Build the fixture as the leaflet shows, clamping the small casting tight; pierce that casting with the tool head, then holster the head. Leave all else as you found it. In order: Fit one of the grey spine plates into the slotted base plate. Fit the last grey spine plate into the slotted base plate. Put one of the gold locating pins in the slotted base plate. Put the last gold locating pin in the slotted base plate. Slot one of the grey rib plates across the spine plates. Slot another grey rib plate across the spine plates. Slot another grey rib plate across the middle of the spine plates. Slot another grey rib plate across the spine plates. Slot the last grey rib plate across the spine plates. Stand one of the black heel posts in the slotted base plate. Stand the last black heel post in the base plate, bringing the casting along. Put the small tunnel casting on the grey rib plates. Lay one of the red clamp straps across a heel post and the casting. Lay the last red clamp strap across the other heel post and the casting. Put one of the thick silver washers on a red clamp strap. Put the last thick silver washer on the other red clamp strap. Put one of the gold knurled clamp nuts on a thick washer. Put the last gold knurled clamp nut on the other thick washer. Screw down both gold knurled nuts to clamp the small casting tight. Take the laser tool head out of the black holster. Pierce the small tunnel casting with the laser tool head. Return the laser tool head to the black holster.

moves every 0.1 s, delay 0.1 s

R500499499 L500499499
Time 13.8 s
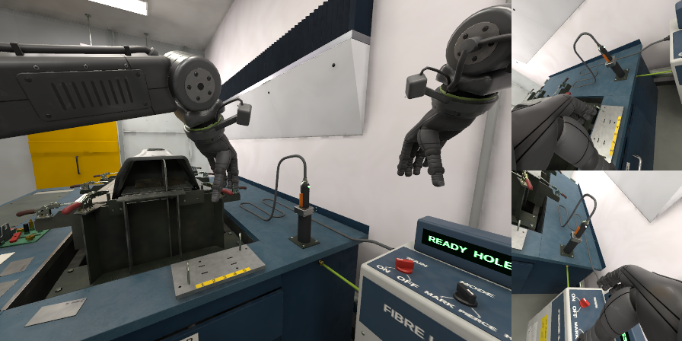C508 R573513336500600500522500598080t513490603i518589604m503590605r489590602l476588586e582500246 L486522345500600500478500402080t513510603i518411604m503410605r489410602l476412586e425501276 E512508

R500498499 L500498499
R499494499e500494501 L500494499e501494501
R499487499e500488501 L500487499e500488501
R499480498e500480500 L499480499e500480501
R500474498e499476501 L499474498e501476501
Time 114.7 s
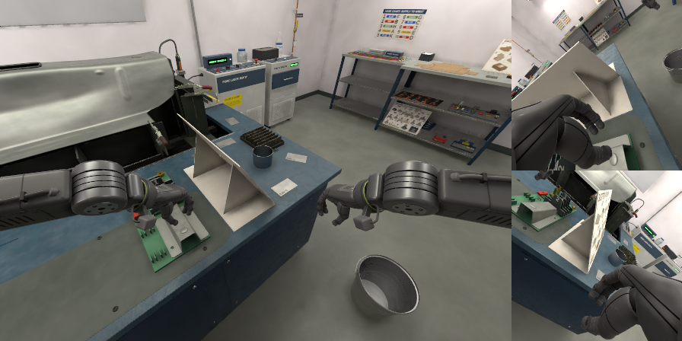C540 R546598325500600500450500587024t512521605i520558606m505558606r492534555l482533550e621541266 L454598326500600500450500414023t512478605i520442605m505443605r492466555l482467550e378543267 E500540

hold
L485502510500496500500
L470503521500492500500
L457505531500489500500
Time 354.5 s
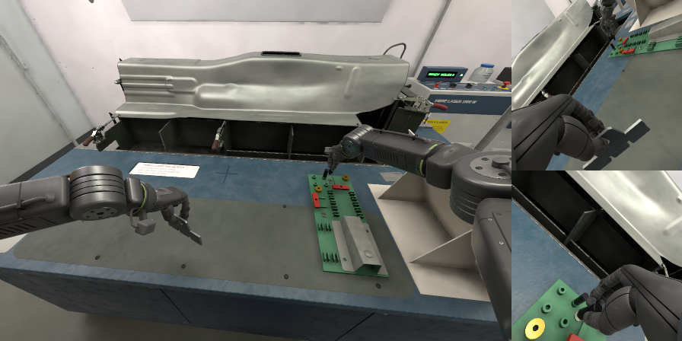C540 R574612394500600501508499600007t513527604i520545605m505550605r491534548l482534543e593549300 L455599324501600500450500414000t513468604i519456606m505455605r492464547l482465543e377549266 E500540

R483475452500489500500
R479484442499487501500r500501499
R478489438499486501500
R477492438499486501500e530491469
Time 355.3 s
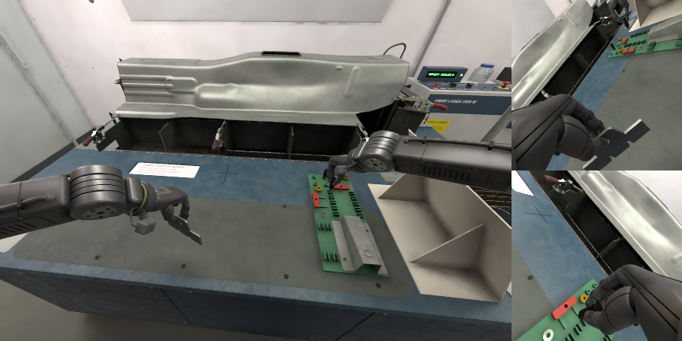C540 R559602357500600502478499597006t513528604i520544605m504550605r492535547l482535543e614539279 L454599324501600500450500414000t513468604i519456606m505455605r492464547l482465543e377549266 E500540

R477493437499485501500
R477493437499485500500t500515495i498496498m501489495r500501500e515500475
R477494438499485500500
R477494441499486500500
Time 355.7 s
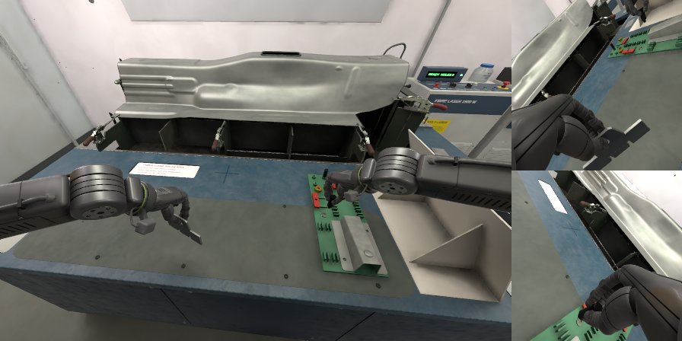C540 R551600336500600502461499592006t513528604i519544605m505550605r492536547l482535543e620540270 L454599324501600500450500414000t513468604i519456606m505455605r492464547l482465543e377549266 E500540

R480494447499487500500
R486496463499491500500
hold
hold
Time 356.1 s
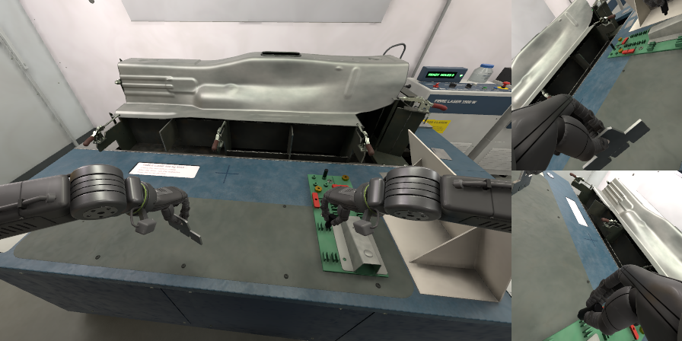C540 R546599323500600501451499587006t512528604i519544604m506550605r492536547l482535543e622542265 L454599324501600500450500414000t513468604i519456606m505455605r492464547l482465543e377549266 E500540

hold
hold
R500499498499500501500
Rt501516494i500497499m499488494
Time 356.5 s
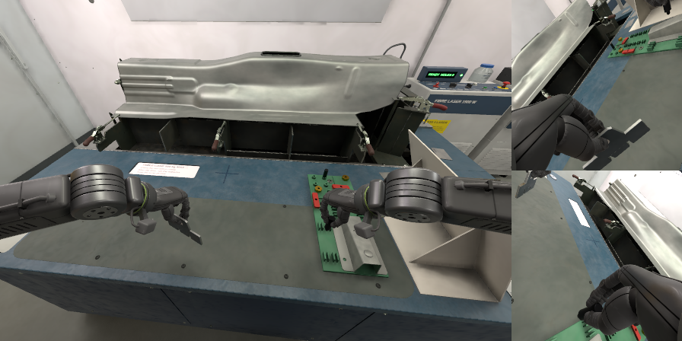C540 R546599322500600500451499587006t512528604i519544604m506550605r492536547l482535543e622542265 L455599324501600500450500414000t513468604i519456606m505455605r492464547l482465543e377549266 E500540

R500499499
hold
B499499501
B496498502
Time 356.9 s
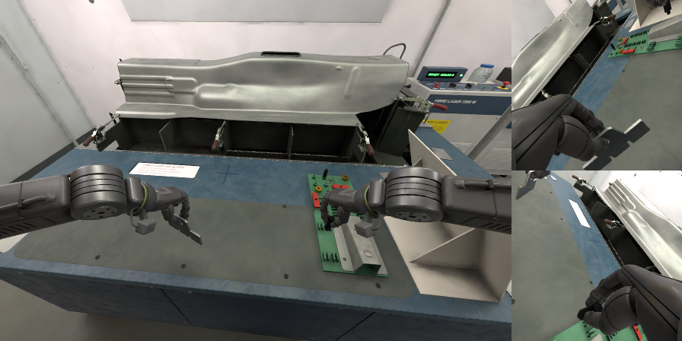C540 R546599322499600500451500587006t512528604i520544604m506550605r492536547l482535543e623542265 L455599324501600500450500414000t513468604i519456606m505455605r492464547l482465543e377549266 E500540

B491495505
B486492507
B481489510
B476486512
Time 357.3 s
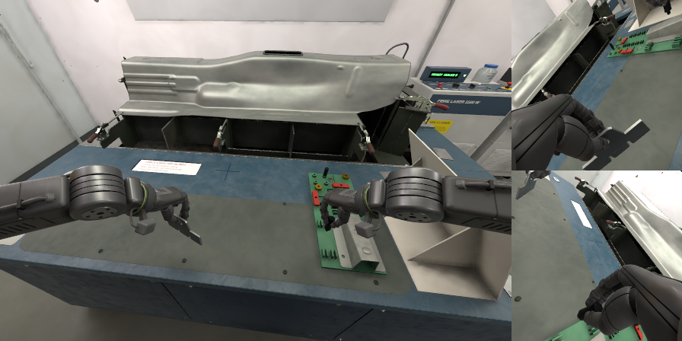C540 R546599322499600500451500587006t512528604i520544604m506550605r492536547l482535543e623542264 L455599324501600500450500414000t513468604i519456606m505455605r492464547l482465543e377549265 E500540

Ri499498499m498487493 B471483515
B467480517
B464478519
Lm500506498 B460476521
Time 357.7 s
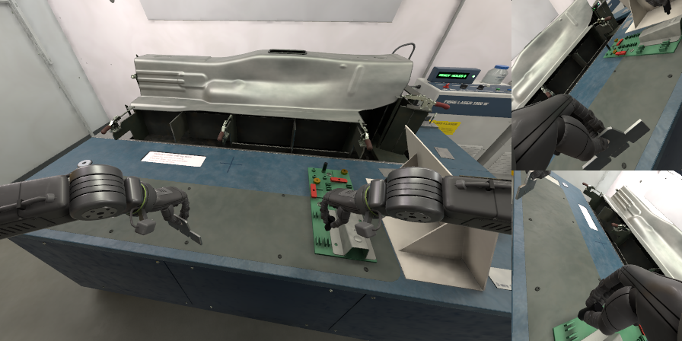C540 R546599322499600500451500587006t513528604i520544605m505550605r492536547l482535543e623542264 L455599324501600500450500414000t513468604i519456606m505455605r492464547l482465543e377549266 E500540

B456474523
B452471525
B449469526
B447467528
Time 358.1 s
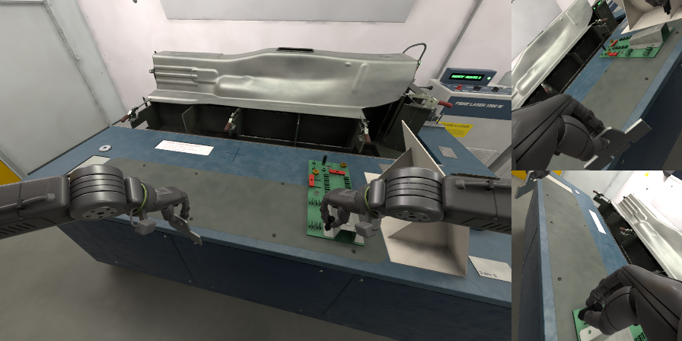C540 R546599322499600500451500587006t513528604i520544605m505550605r492536547l482535543e623542264 L455599324501600500450500414000t513468604i519456606m505455606r492464547l482465543e378549266 E500540

B444466530
B442465531
B440463531
Lm499507496 B439462532
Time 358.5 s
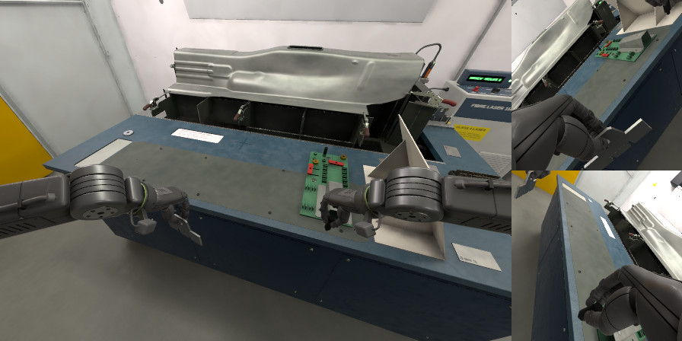C540 R546599322499600500451500587006t513528604i520544605m505550605r492536547l482535543e623542265 L455599324501600500450500414000t513468604i519456606m505455606r492464547l482465543e378549266 E500540

B437462533
B437461534
B436460534
B436461533
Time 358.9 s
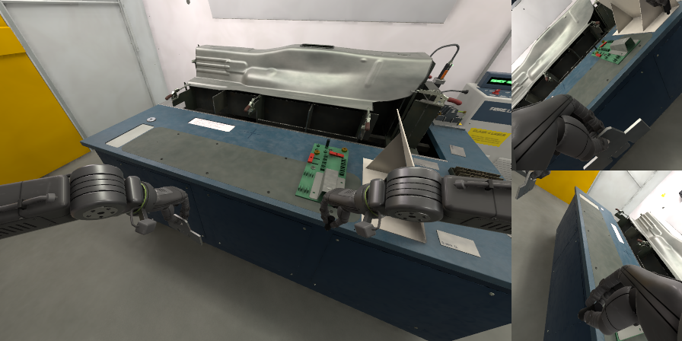C540 R546599322499600500451500587006t513528604i520544605m505550605r492536547l482535543e623542265 L455599324501600500450500414000t513468604i519456606m504455605r492464547l482465543e378549266 E500540

B436461533
B437461533
B439462533
Rm500486492 B440463532
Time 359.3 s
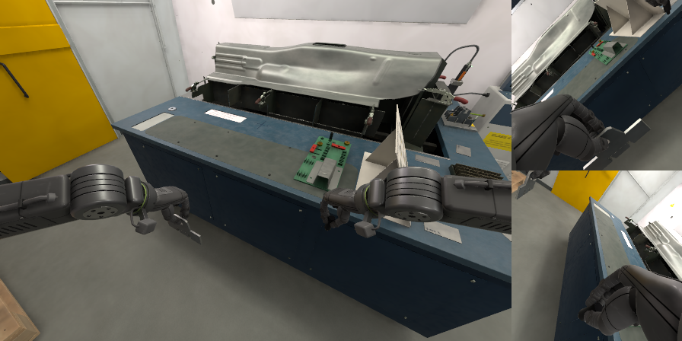C540 R546599322499600500451500587006t513528604i520544605m505550605r492536547l482535543e622542265 L455599324501600500450501414000t513468604i519456606m504455605r492464547l482465543e377549267 E500540

B441464531
Rm499487493 B443466529
B446467528
B449469527
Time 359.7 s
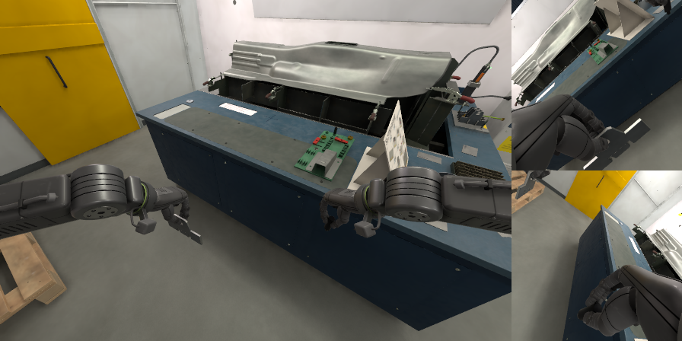C540 R546599322499600500451500587007t512527604i520545605m507549605r492536547l482535543e622542265 L455599324501600500450501414000t513468604i519456606m504455605r492464547l482465543e377549267 E500540

B452471526
B455473524
B459475521
B463477519
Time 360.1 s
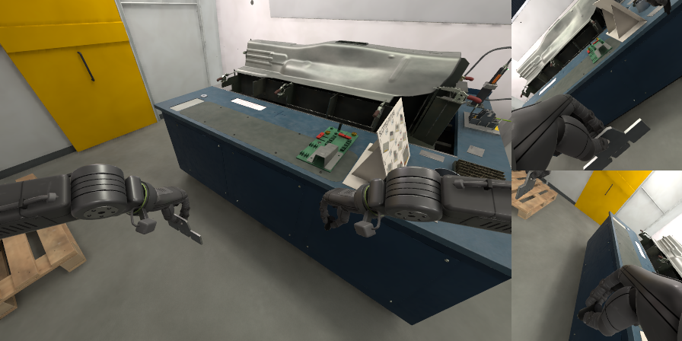C540 R546599322499600500451500587007t512527604i520545605m507549605r492536547l482535543e622542265 L454599325501600500450500414000t513468604i519456606m504455605r492464547l482465543e377549267 E500540

B467480517
B471483515
B475486513
B480488511
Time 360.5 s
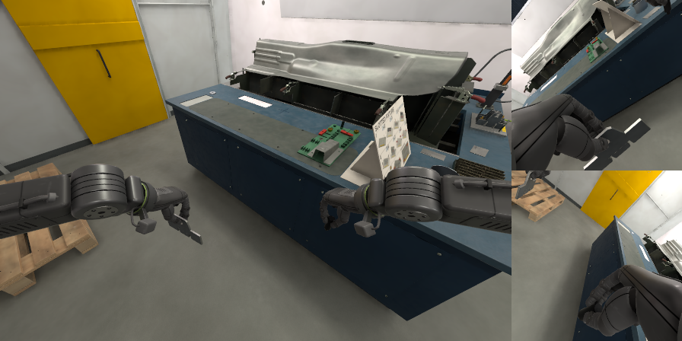C540 R546599322499600500451500587007t512527604i520545605m507549605r492536547l482535543e622542265 L454599325501600500450500414000t513468604i519456606m504455605r492464547l482465543e377549267 E500540

B485491508
B489494505
B494497503
B497498502
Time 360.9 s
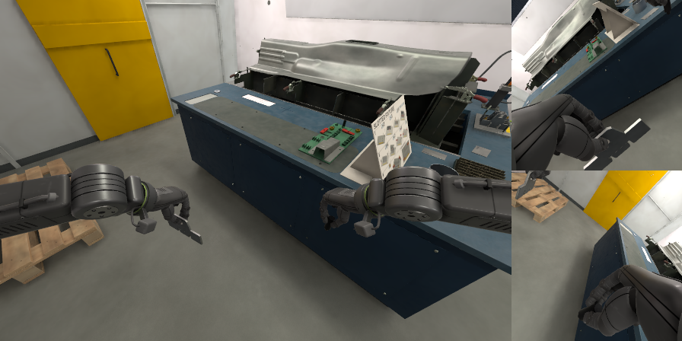C540 R546599323499600500451500587007t512527604i520545605m507549605r492536547l482535543e622542266 L454599325501600500450500414000t513468604i519456606m504455605r492464547l482465543e377549267 E500540

B496497502
B492495504
B486492507
Rt502517494i500498500m497487493 B481489510
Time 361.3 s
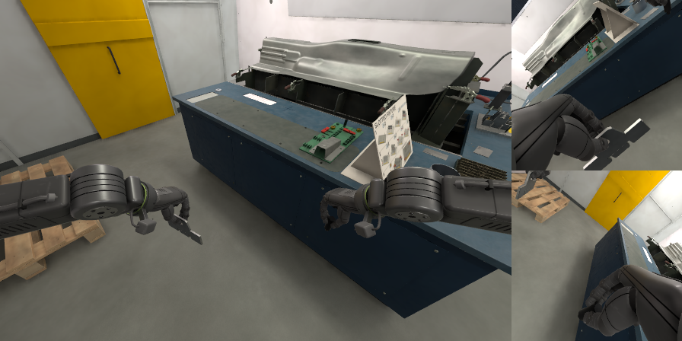C540 R546599322499600500451500587007t512527604i520545605m507549605r492536547l482535543e623542264 L455599324501600500450500414000t513468604i519456606m504455605r492464547l482465543e377548265 E500540

B476486512
B472484514
Rt499515494i499497498 B467481516
B463478518
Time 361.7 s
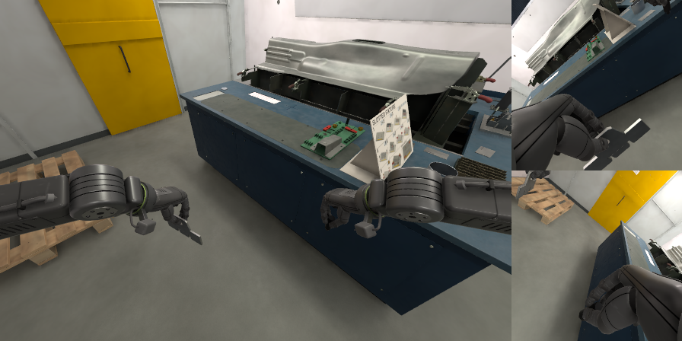C540 R546599322499600500451500587003t516531603i520545605m501548604r492536547l482535543e623542264 L455599324501600500450500414000t513468604i519456606m504455605r492464547l482465543e377549266 E500540

Rt496513495m503488493 B459476521
B456474523
Rt495512495 B453471524
B449469525
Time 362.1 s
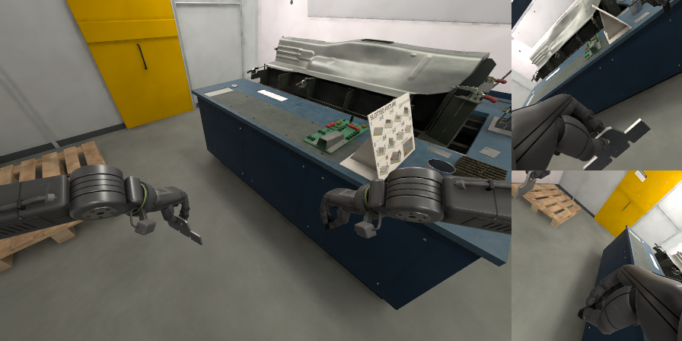C540 R546599322499600500451500587005t515530604i520545604m504550605r492536547l482535543e623542265 L455599324501600500450500414000t513468604i519456606m504455605r492464547l482465543e378549266 E500540

B446468527
B444466529
B442465530
B440464530
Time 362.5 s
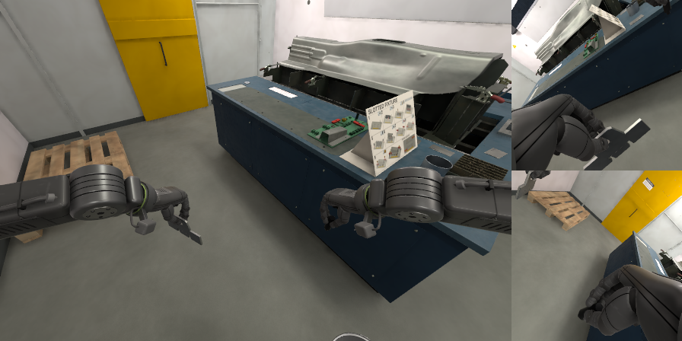C540 R546599322499600500451500587005t513529604i520544604m504550605r492536547l482535543e623542265 L455599324501600500450500414000t513468604i519456606m504455605r492464547l482465543e377549266 E500540

B438462531
B437461532
Rt496514495i499499500m500487493 B437461532
B436461532
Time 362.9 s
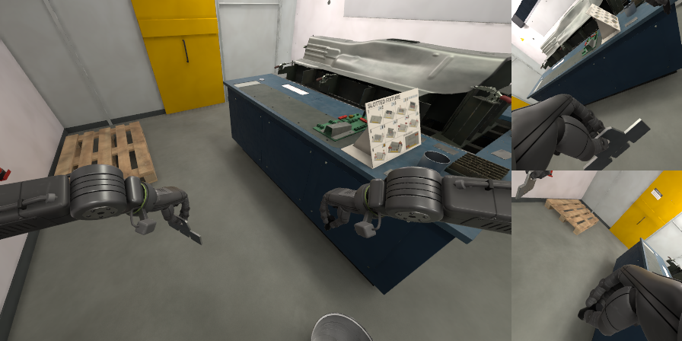C540 R546599322499600500451500587005t513529604i520544604m504550605r492536547l482535543e623542265 L455599324501600500450500414000t513468604i519456606m504455605r492464547l482465543e377549266 E500540

B436461533
B436461533
B437462532
B438463531
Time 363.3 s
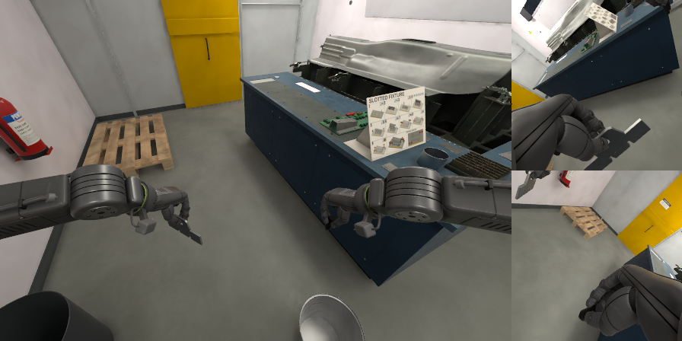C540 R546599322499600500451500587006t511528604i519544604m504550605r492536547l482535543e623542265 L455599324501600500450500414000t513468604i519456606m504455605r492464547l482465543e377549266 E500540

B440463531
B441464530
B443466529
B446468527
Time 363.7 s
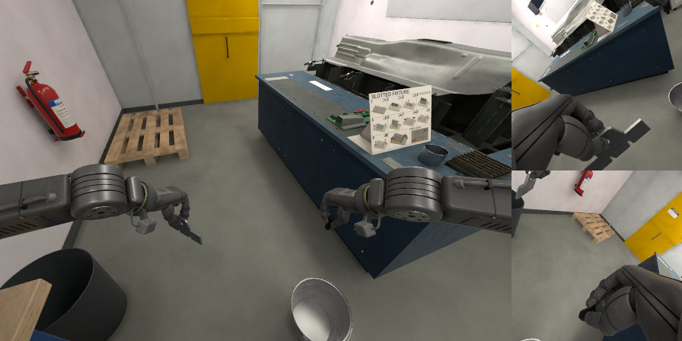C540 R546599322499600500451500587006t511528604i519544604m504550605r492536547l482535543e622542265 L454599324501600500450500414000t513468604i519456606m504455605r492464547l482465543e377549266 E500540

B449469526
B452471524
B455473523
B458475521
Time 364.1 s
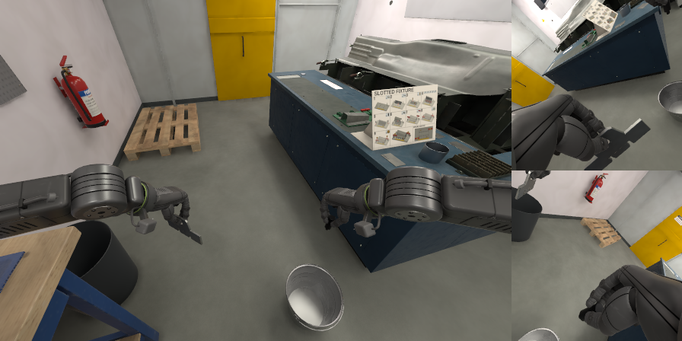C540 R546599322499600500451500587006t511528604i519544604m504550605r492536547l482535543e622542265 L454599324501600500450500414000t513468604i519456606m504455605r492464547l482465543e377549267 E500540

Lt501484494m500506497 B462477519
B467480517
B471483515
B475486512
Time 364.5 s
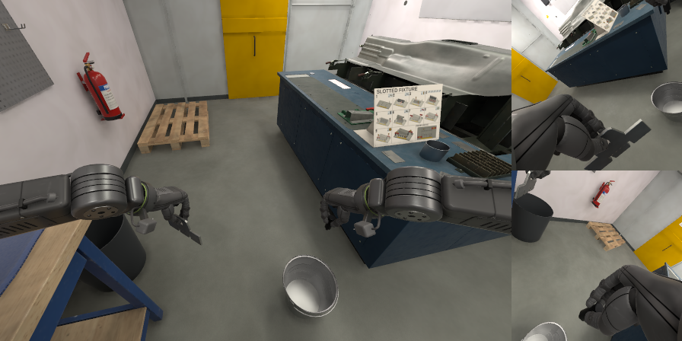C540 R546599323499600500451500587006t511528604i519544604m504550605r492536547l482535543e622542266 L454599325501600500450500414000t512468604i519456606m504455606r492464547l482465543e377549267 E500540

B480488510
B485491508
B490494505
B494497502
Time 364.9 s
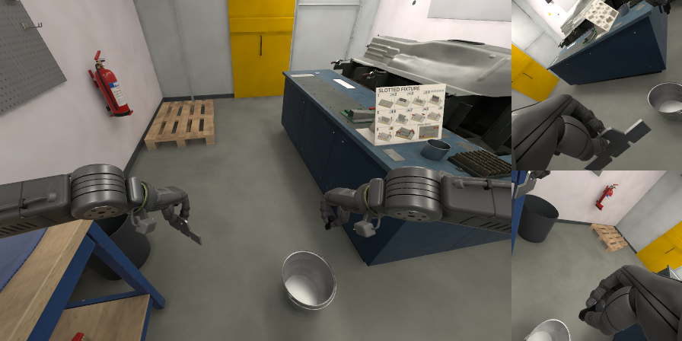C540 R546599323499600500451500587006t511528604i519544604m504550605r492536547l482535543e622542266 L454599325501600500450500414000t512468604i519456606m504455606r492464547l482465543e377549267 E500540

hold
hold
hold
hold
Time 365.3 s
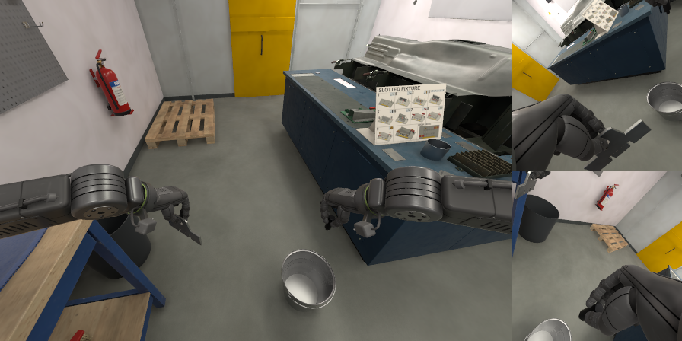C540 R546599322499600500451500587006t511528604i519544604m504550605r492536547l482535543e623542265 L455599324501600500450500414000t512468604i519456606m504455606r492464547l482465543e377549266 E500540

hold
Rt499515495m500486493 B500499500
B500496500
B501491501
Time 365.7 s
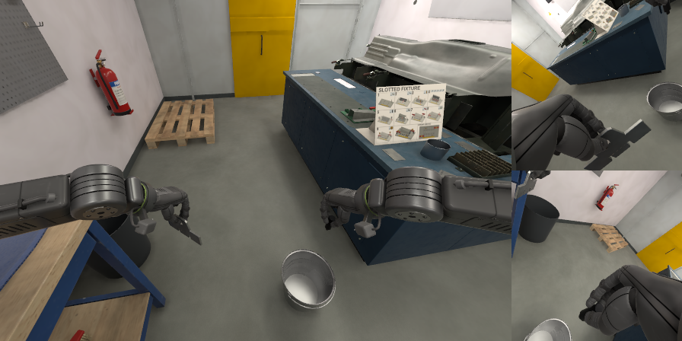C540 R546599322499600500451500587005t511529604i519544604m502550604r492536547l482535543e623542265 L455599324501600500450500414000t512468604i519456606m504455606r492464547l482465543e378549266 E500540

B502485501
B503480501
B503476501
Ri500498499 B503472502
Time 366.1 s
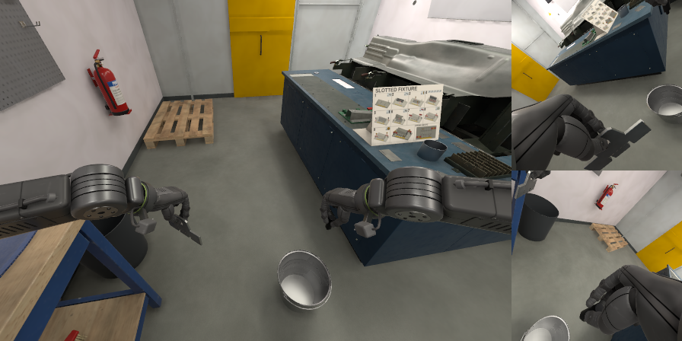C540 R546599322499600500451500587005t512529604i519544604m501549604r492536547l482535543e623542265 L455599324501600500450500414000t512468604i519456606m504455606r492464547l482465543e377549266 E500540

B504467502
Lt503484494i499509496 B505462502
B505458502
B505455503
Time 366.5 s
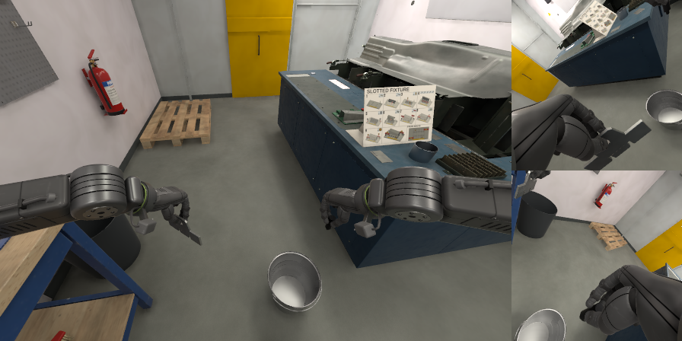C540 R546599322499600500451500587005t512529604i519543604m501549604r492536547l482535543e623542265 L455599324501600500450500414000t512468604i521456605m504455606r492464547l482465543e378549266 E500540

Rt497515494 B506451503
B507447503
B507443503
B507440504
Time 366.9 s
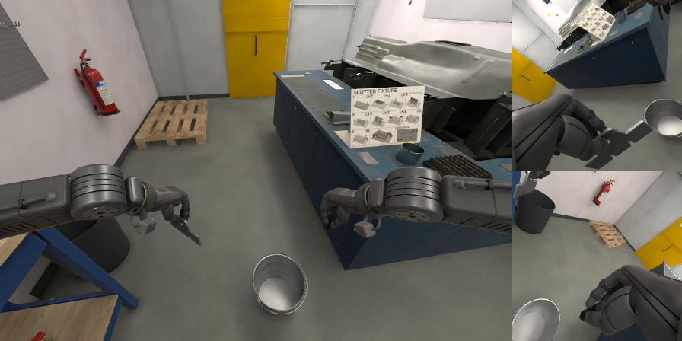C540 R546599322499600500451500587004t511529604i519543604m501550604r492536547l482535543e623542265 L455599324501600500450500414000t512468604i521456605m505455606r492464547l482465543e378549266 E500540

B507437504
B508435504
B508432504
B508430504
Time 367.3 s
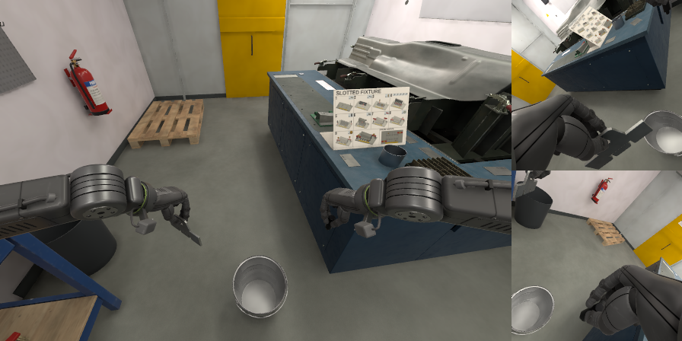C540 R546599322499600500451500587004t511529604i519543604m501550605r492536547l482535543e623542265 L455599324501600500450500414000t512468604i521456605m505455606r492464547l482465543e377549266 E500540

B509429504
B509427504
B509426504
B509425504
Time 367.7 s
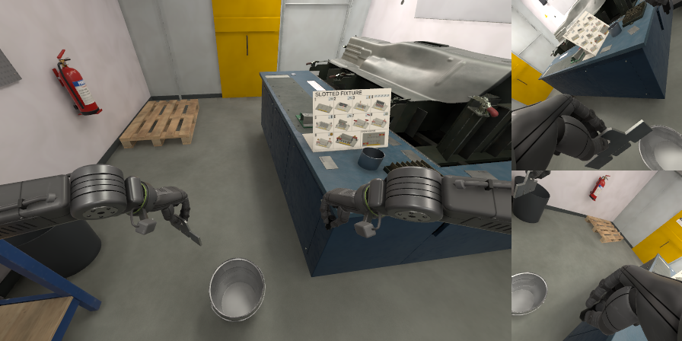C540 R546599322499600500451500587004t511529604i519543604m501550605r492536547l482535543e623542265 L455599324501600500450500414000t512468604i521456605m505455606r492464547l482465543e377549266 E500540

Rt496514494i499498499 B510425505
B509425505
Lt504483493m500507496 B509425504
B509425504
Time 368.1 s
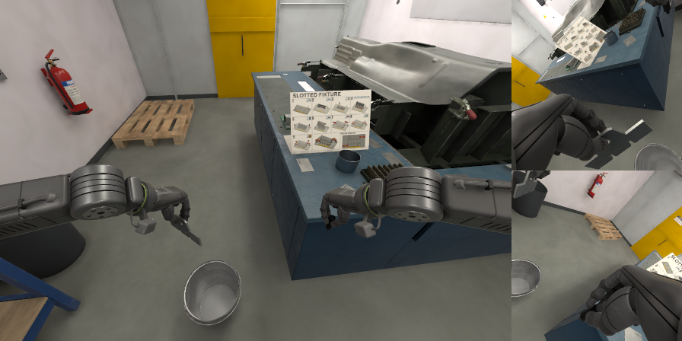C540 R546599322499600500451500587005t510529604i519543604m501550605r492536547l482535543e622542265 L454599324501600500450500414000t513468604i521456605m505455606r492464547l482465543e377549266 E500540

B509426504
B509428504
B509429504
B509431505
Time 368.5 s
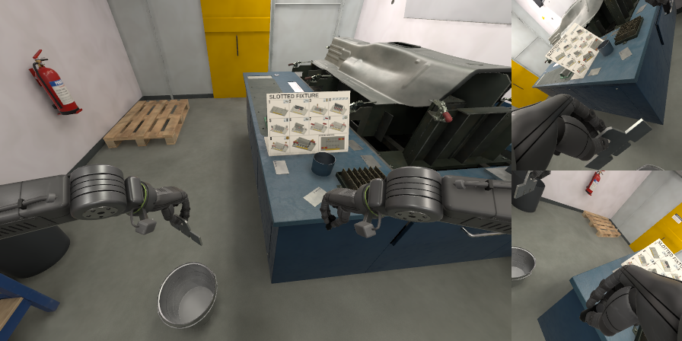C540 R546599322499600500451500587005t510529604i519542603m501550605r492536547l482535543e622542265 L454599324501600500450500414000t513468604i521456605m505455605r492464547l482465543e377549266 E500540

B508433504
B508436504
B507438504
B507441504
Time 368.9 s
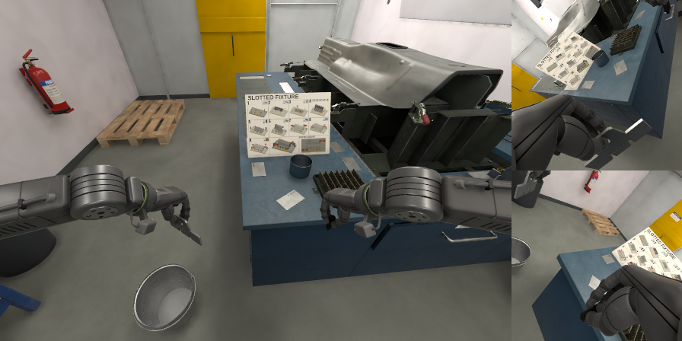C540 R546599322499600500451500587005t510529604i519542603m501550605r492536547l482535543e622542265 L454599324501600500450500414000t513468604i521456605m505455605r492464547l482465543e377549266 E500540

B507444503
B507448503
B506451503
B505455502
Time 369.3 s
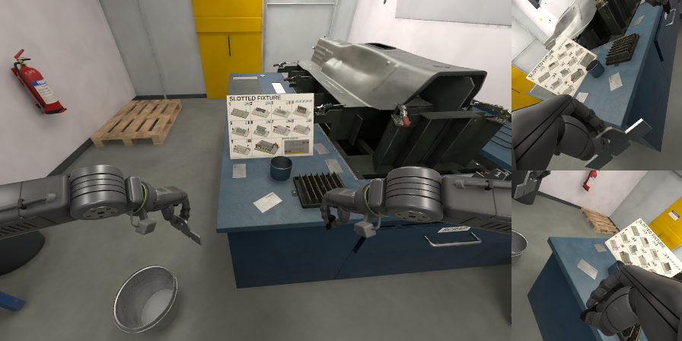C540 R546599322499600500451500587005t510529604i519542603m501550605r492536547l482535543e622542265 L454599324501600500450500414000t513468604i521456605m505455605r492464547l482465543e377549266 E500540

B505460502
B504464502
B504468502
B503472502
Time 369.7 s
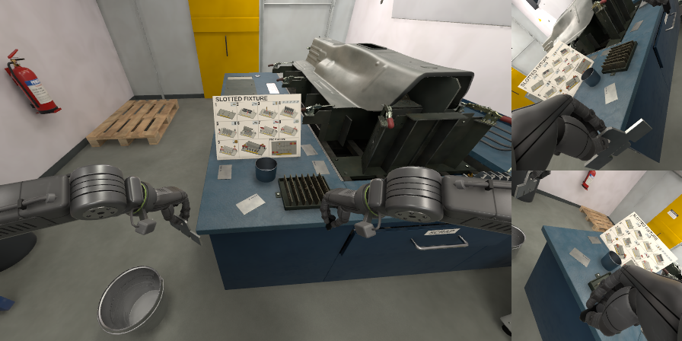C540 R546599322499600500451500587005t510529604i519542603m501550605r492536547l482535543e622542265 L454599324501600500450500414000t513468604i521456605m505455605r492464547l482465543e377549266 E500540

B503477501
B502482501
B501488501
B501492501
